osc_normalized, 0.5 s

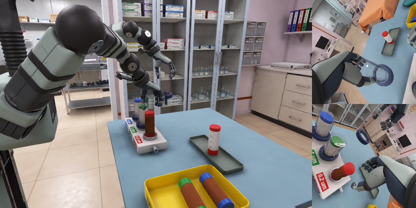R 493 -94 202, 0 0 -100, 95 31 0, 53, tips 13 6 105, 17 72 105, 3 72 106, -10 73 102. L 614 31 292, 0 1 -100, -85 53 1, 48, tips 13 -10 104, 18 -70 105, 3 -70 105, -11 -64 102. Base. Camera 239 -758 438, 37 88 -31, 92 -39 -1

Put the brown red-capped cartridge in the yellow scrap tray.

[0.011, 0.146, -0.014, -0.003, -0.001, 0.048, -0.33, 0.000, 0.000, 0.000, 0.000, 0.000, 0.000, 0.000, 0.000, 0.000, 0.000, 0.000, 0.000, 0.095, 0.081, -0.001, 0.000, 0.000, 0.000, 0.19, 0.000, 0.000, 0.000, 0.000, 0.000, 0.000, 0.000, 0.000, 0.000, 0.000, 0.000, 0.000, 0.000, 0.000, 0.000]
